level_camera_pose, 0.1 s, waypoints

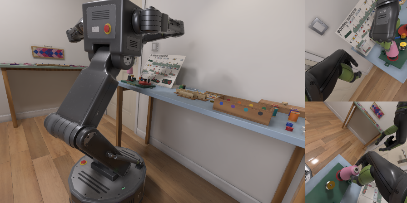R -187 49 1223, 1 100 0, -83 0 56, 20, tips 15 22 124, 15 68 125, 7 45 63, -10 43 56, -22 41 51. L -279 -10 1351, 0 100 0, -93 1 -35, 9, tips 15 -30 125, 15 -64 126, 6 -43 74, -10 -40 66, -22 -39 59. Base. Camera 1005, 3 28 96, 100 -9 0
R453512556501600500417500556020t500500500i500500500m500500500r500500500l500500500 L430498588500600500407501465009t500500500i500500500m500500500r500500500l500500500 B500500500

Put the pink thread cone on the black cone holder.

R453516556500600500418501557004t501515497i502485496l501500501 L430498588500600501406500465009i501500500
